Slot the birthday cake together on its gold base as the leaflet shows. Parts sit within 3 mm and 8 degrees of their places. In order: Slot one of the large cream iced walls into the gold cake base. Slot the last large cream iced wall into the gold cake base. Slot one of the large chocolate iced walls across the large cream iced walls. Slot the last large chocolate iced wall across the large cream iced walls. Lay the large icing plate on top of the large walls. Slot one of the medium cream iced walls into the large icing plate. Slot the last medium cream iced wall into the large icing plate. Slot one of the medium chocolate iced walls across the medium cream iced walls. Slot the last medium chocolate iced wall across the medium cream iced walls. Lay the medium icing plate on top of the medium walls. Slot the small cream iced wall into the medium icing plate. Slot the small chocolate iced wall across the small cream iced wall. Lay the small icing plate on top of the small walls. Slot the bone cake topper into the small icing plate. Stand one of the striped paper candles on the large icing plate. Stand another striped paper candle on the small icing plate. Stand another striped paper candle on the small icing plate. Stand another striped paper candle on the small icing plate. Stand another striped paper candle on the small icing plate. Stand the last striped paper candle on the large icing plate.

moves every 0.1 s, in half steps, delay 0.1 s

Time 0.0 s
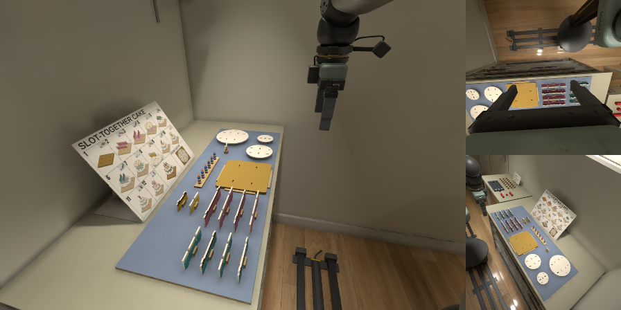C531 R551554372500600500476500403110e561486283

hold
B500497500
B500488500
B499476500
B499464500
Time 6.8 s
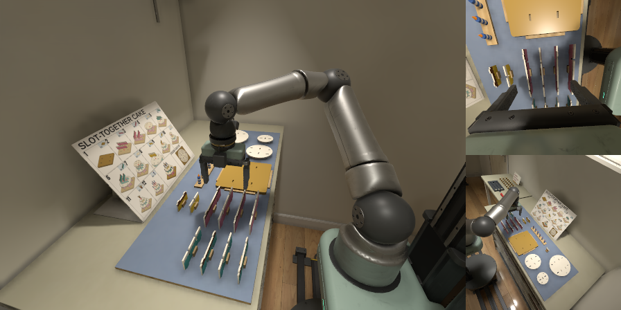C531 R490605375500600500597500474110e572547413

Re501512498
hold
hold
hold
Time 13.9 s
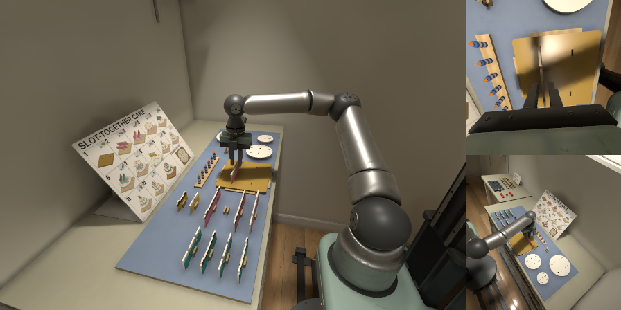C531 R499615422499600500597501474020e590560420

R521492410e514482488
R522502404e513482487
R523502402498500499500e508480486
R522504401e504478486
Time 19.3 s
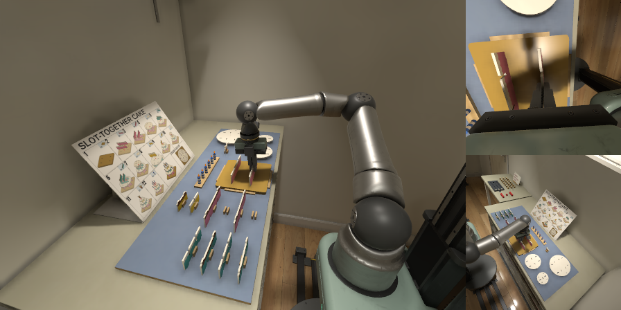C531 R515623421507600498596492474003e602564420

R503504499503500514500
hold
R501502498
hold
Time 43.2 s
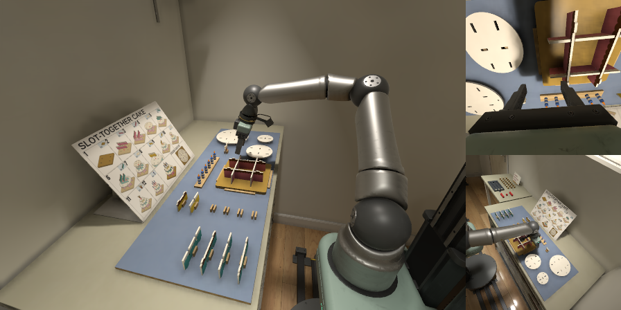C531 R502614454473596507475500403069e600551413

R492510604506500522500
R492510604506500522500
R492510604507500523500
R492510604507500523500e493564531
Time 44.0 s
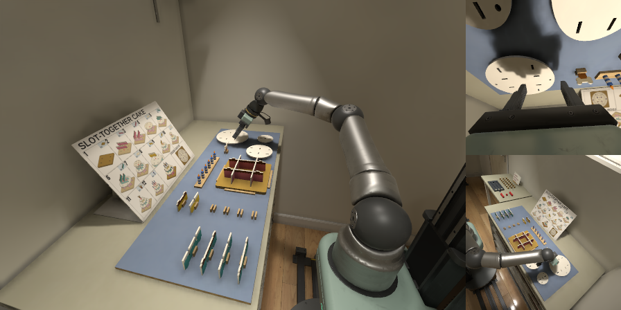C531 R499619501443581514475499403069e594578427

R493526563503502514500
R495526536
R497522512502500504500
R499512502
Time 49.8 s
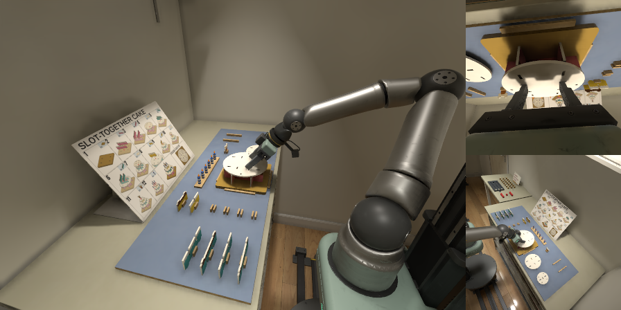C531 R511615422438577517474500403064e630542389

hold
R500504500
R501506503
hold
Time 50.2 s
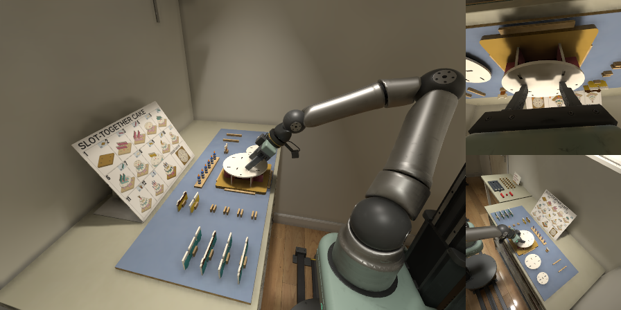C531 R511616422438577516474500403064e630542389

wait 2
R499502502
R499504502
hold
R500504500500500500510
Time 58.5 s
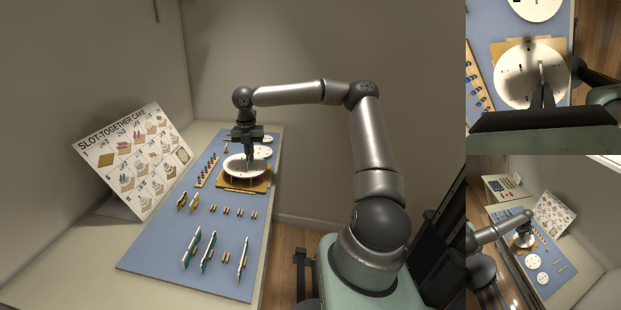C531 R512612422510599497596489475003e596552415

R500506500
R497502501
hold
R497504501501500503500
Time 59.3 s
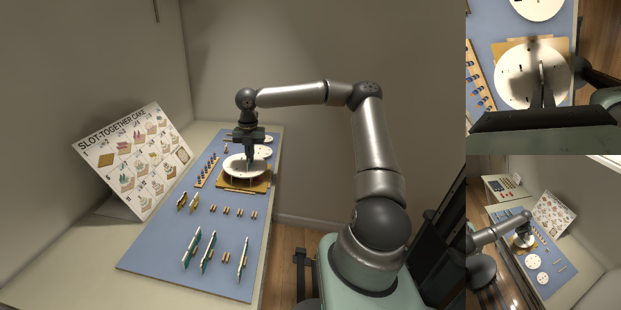C531 R512613422503600499597497474003e601553414

hold
R500502500499500502500
hold
hold
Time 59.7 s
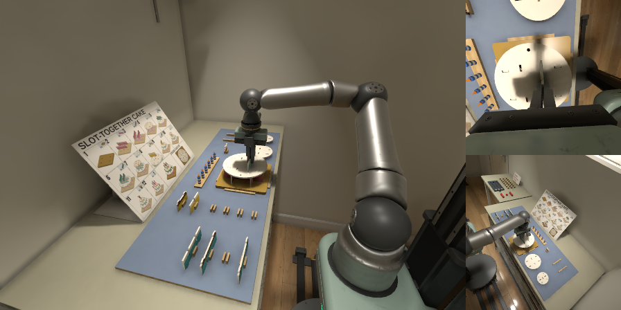C531 R512614422500600500597500474003e603554414

R500502500500500500510
hold
hold
hold
R500490500
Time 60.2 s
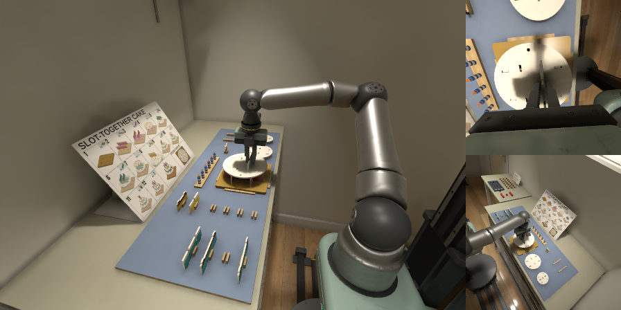C531 R512614422500600500597500474013e603554414

R500470500
R494454487500500500507e493484491
R481448465e483478490
R468462441e471474490
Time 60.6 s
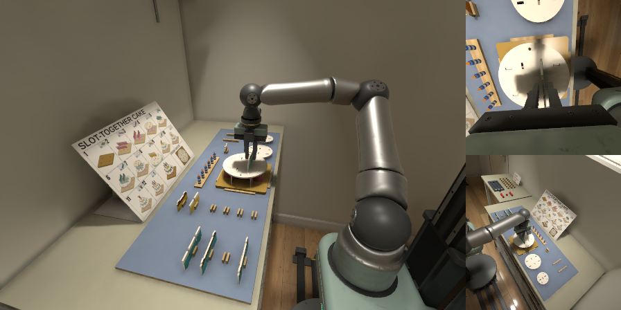C531 R511606420500600500597500474020e601550412

R458490422e460476493
R454510412e452480495
R453516411
R452516409
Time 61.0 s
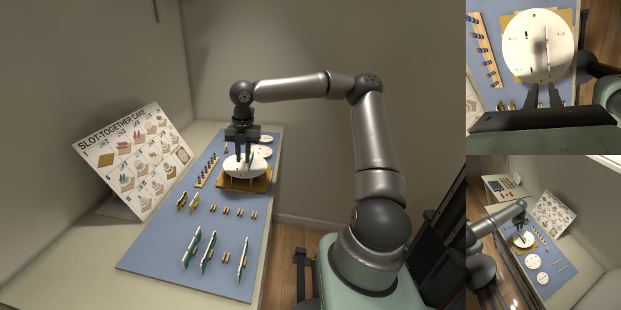C531 R502605402500600500597500474020e591545411

R452514409
R453514411e434484489
R453514411e430488489
R453514411e427486482
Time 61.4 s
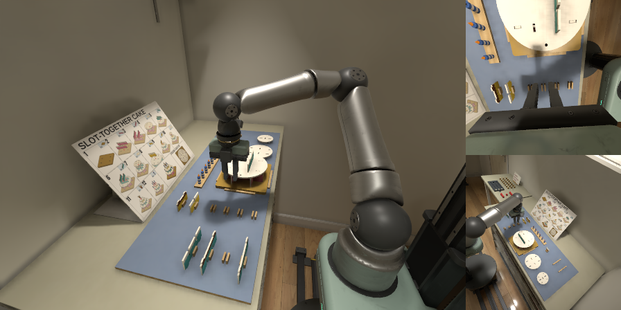C531 R491608382500600500597500474020e575541408

R453514411e425486477
R451514410e423490473
R452514409e421492469
R454514410e420494466
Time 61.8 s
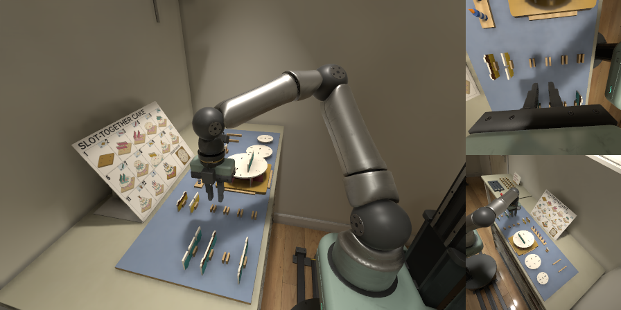C531 R482611364500600500597500474020e562539403

R453514411e421498465
R456518421
R466526436
R478530459
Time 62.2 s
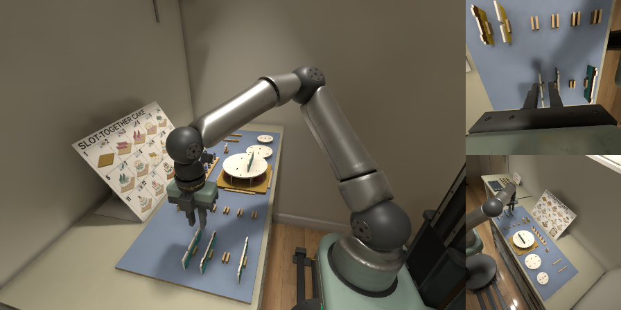C531 R471615343500600500597500474020e541538394

R490528482
R499518495
hold
R500500500
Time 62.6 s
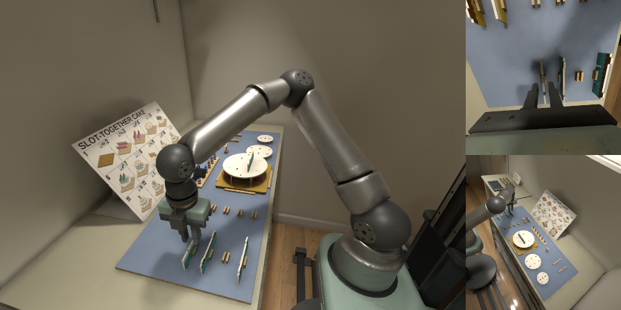C531 R469620339500600500597500474020e538539393

hold
hold
R499516502
R499530502
R500530500
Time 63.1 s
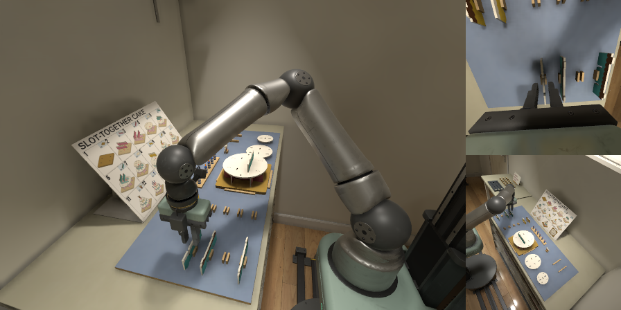C531 R468623339500600500597500474020e537540393

R502524501e490512506
R502514501
hold
hold
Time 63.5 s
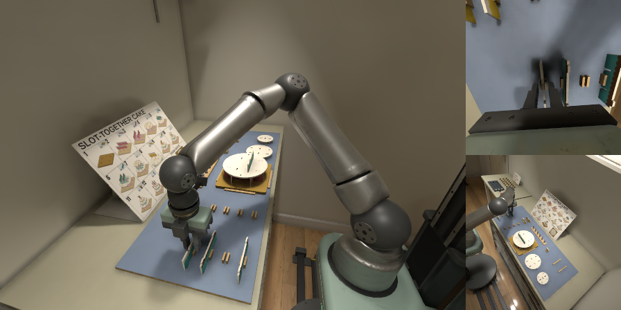C531 R469627339500600500597500474020e536542394

R500500500501500498480
hold
R500500500500500500500
hold
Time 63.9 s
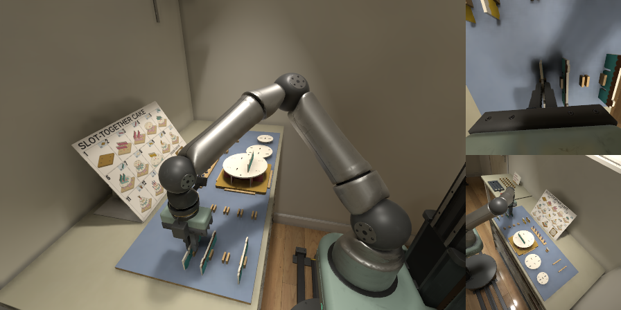C531 R469627339501600500597500474003e536542394

R499496502
R500476500
R501456505
R512448535
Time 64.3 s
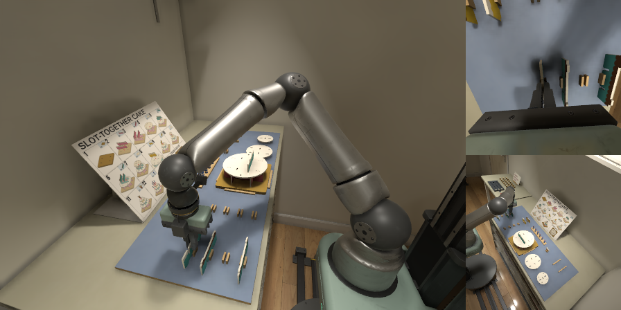C531 R469623340500600500597500474003e538540393

R525452568499500497500e559492530
R536466589498500496500e569502541
R538482597499500495500e572506540
R540486601e569508536
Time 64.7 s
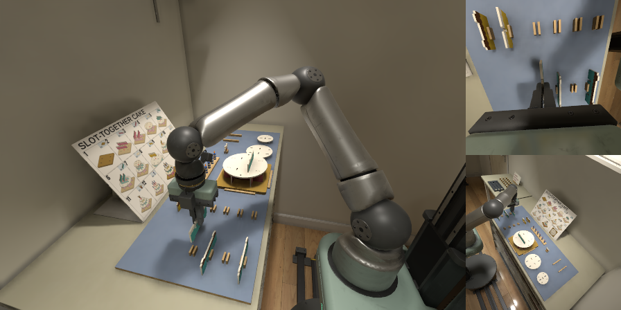C531 R475614355502600499597498474003e553539401

R539488602499500497500e568510534
R539488602499500497500e564512529
R539488602500500496500e559514526
R538488600500500496500e555514521
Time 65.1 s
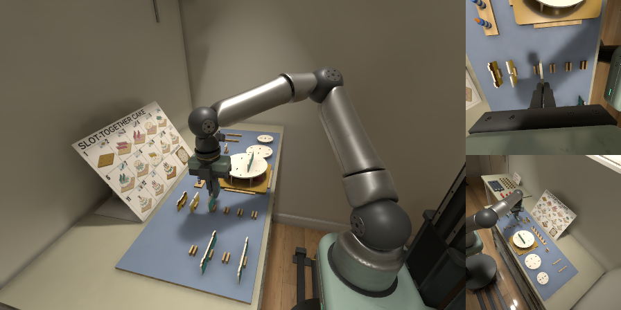C531 R483611378504600498597496474003e568542408

R537488601500500496500e552516519
R537486601500500496500
R539486602499500497500
R540488601499500497500
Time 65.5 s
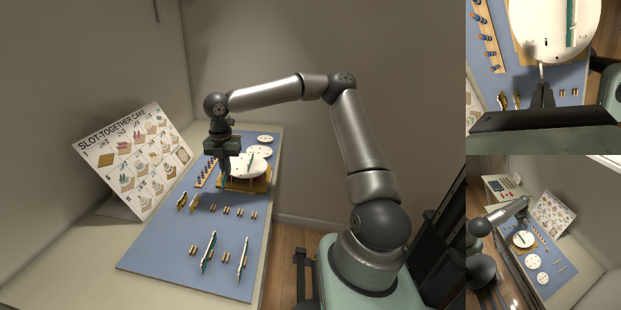C531 R492608401507600498596492475003e579545411

R538490600500500496500e531518514
R532502587500500496500e521522515
R525516568e515520514
R514522539
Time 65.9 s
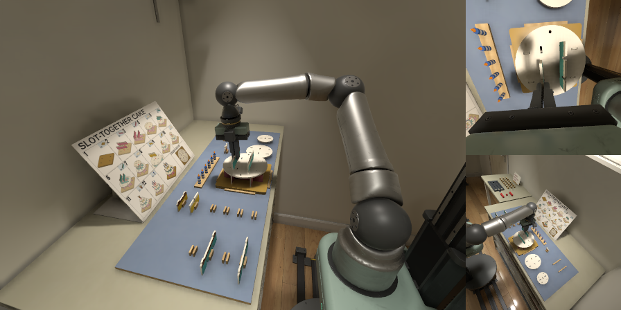C531 R500608422510599497596490475003e585550415

R505524512
hold
R500504500
hold
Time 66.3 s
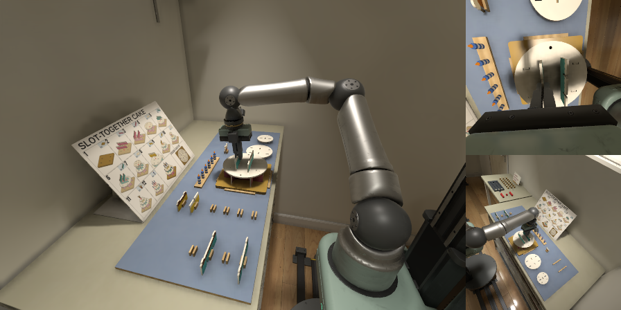C531 R501611425510599497596490475003e585551415

hold
R501504498
R501508498
R499506502501502498500
R496504502
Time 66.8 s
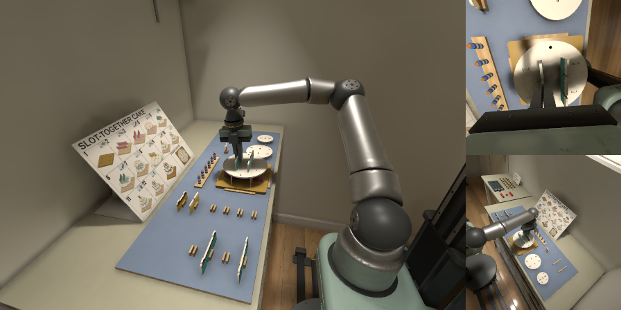C531 R502612425510599497596490475003e586551415

R496504502500500500500
R497504501
R500504500500500507500
R503506499503500511500
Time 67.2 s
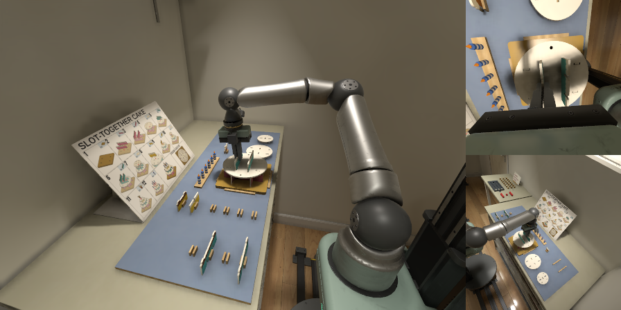C531 R501613425510599497596490474003e586551416

R503506499503500514500
R503506499505500512500
R503504499502500508500
hold
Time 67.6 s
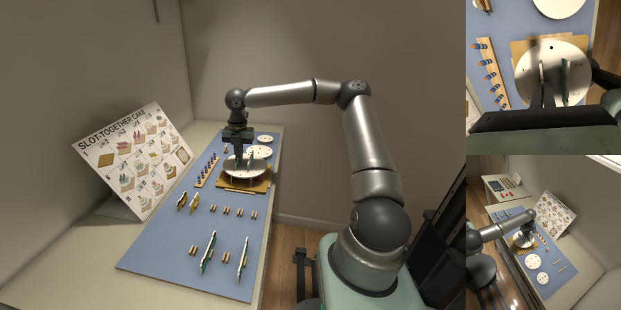C531 R502613425500600500597500474003e592551415

hold
R502504501498500499510
hold
R500502500
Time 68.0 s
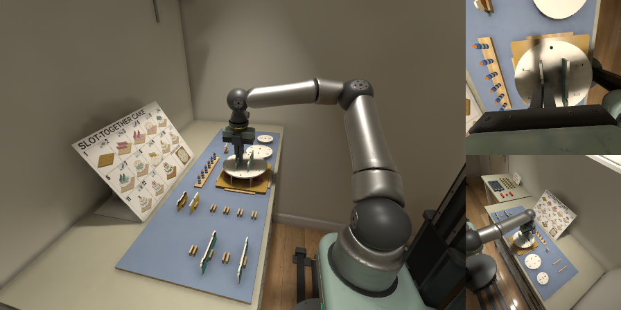C531 R502614425500600500597500474013e592552415

hold
R500496500
R500478500
R499456497e498488492
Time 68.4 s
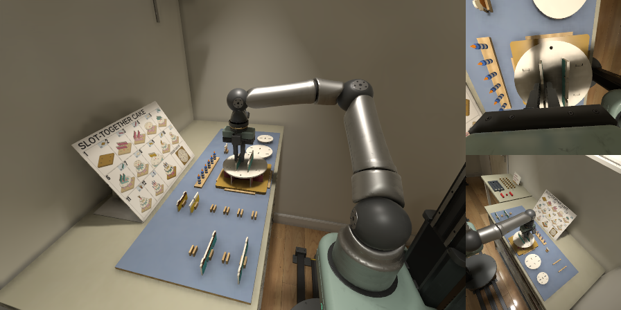C531 R502612425500600500597500474013e592551415

R501438482e500478484
R502434462500500500507e500468477
R500464430e502470478
R498502406e501478482
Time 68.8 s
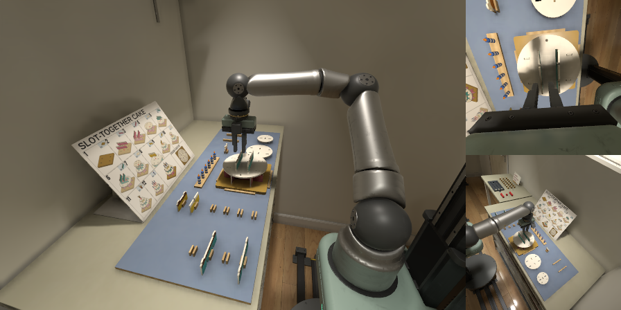C531 R502600416500600500597500474020e592545410

R499518397e499480483
R499518397e494478483
R500518395e489478484
R500518395e482478483
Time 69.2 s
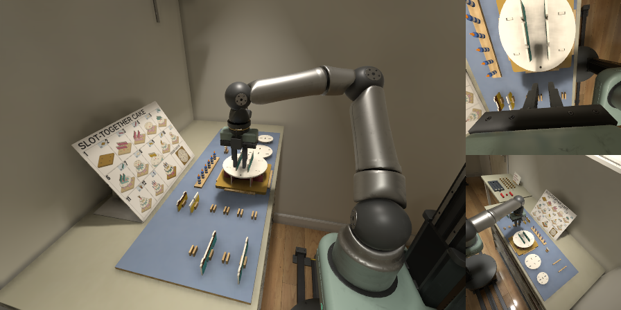C531 R502604393500600500597500474020e591540406

R500518395e476478481
R499518397e470478480
R499518397e466476480
R498516394
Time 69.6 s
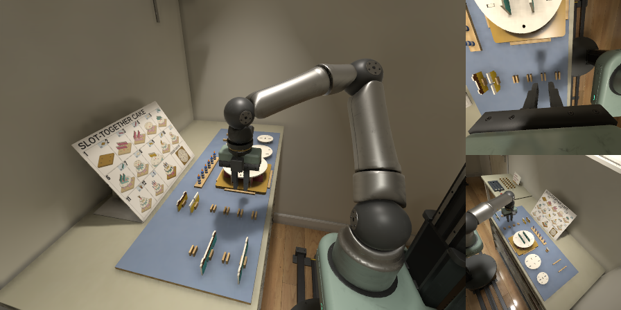C531 R501608369500600500597500474020e584534401

R500518395
R499518397
R499516397
R500518398
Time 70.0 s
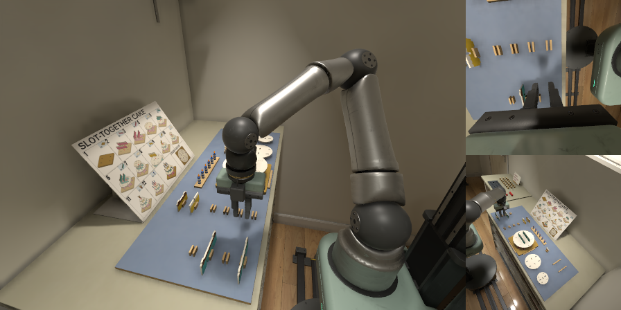C531 R501612346500600500597500474020e574527393

R500526414
R498532436
R498528464
R499524486
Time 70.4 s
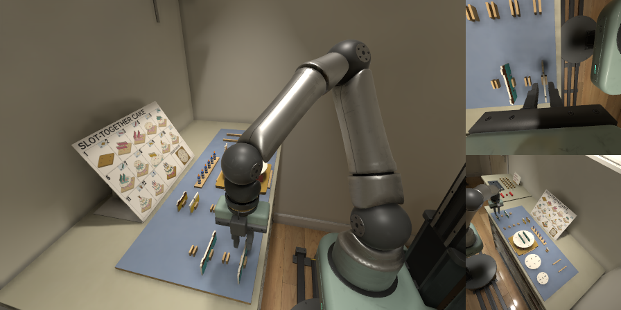C531 R501618331500600500597500474020e564523385

R499514497
R500504500
hold
hold
R500516500
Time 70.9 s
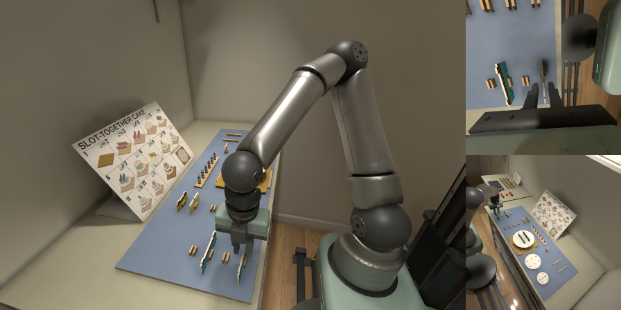C531 R501620331500600500597500474020e563523384

R500532500
R499532502
R502526501
R502514501
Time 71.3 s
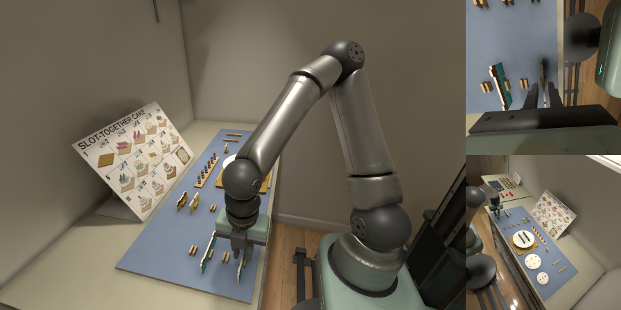C531 R501626331500600500597500474020e560523383

hold
R500500500
R500500500500500500480
hold
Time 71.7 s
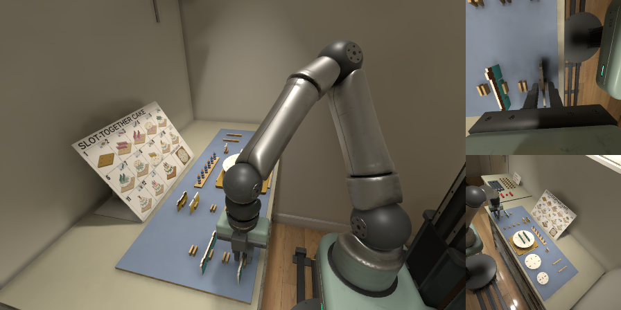C531 R501627331500600500597500474017e560523383

hold
hold
R500488500
R500468500
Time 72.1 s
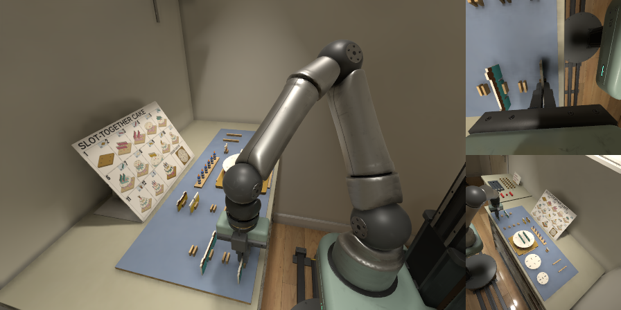C531 R501627331500600500597500474003e560523383

R501452514500506500500
R504444537500516500500
R505450559500524500500
R505468573500530500500
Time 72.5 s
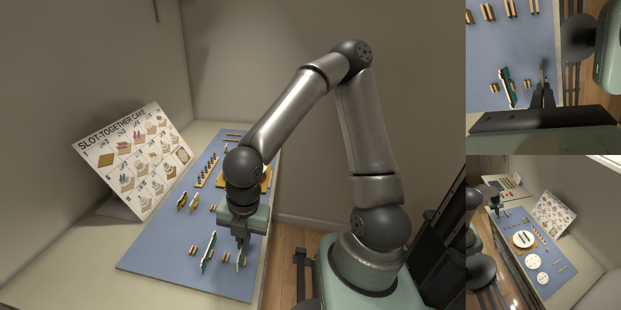C531 R502616336499600500594500466003e571523387

R505482577500534500500
R505486577501536498500
R503486576501536498500
R506486576500536500500
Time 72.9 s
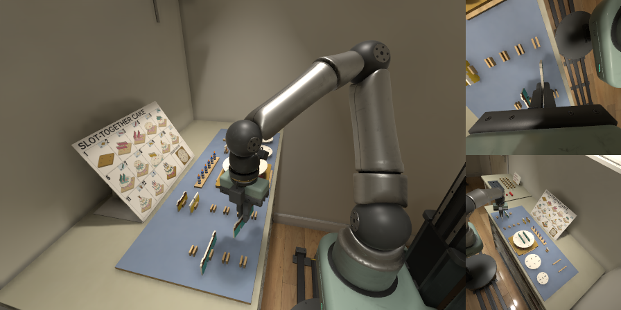C531 R503612354500600499582500443003e582525390

R506484576502536501500
R505484573503536499500
R504486572501536498500
R505486573500536500500
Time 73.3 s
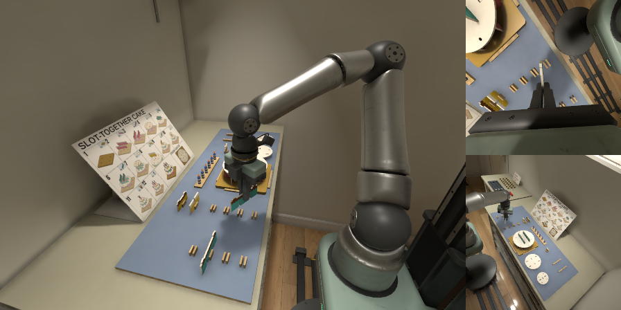C531 R504608368500600500566500424003e589525389

R505484573500534500500
R505486573500534500500
R504486572500536500500
R504484572500536500500
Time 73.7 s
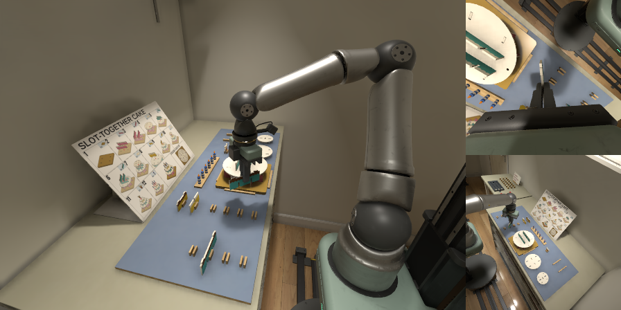C531 R505605387500600499539499408003e593524388

R505486573501536498500
R506486576503536499500
R504484575502534501500
R504484575500534500500e495506509
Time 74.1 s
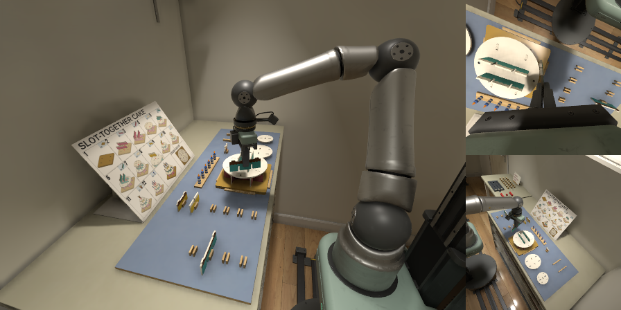C531 R506601404500600500512500401003e593524386

R505484577500536500500e490508513
R504484579500536500500e488506512
R505494573501532498500e486508515
R504510560501526498500e489512519
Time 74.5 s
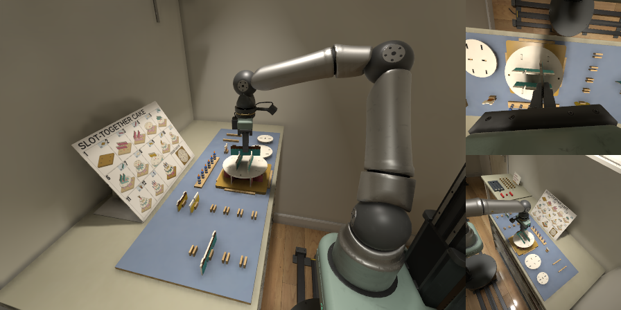C531 R508598421500600499485499401003e591526390

R503520539502516501500
R501524517502506501500
R501518503
R500508500
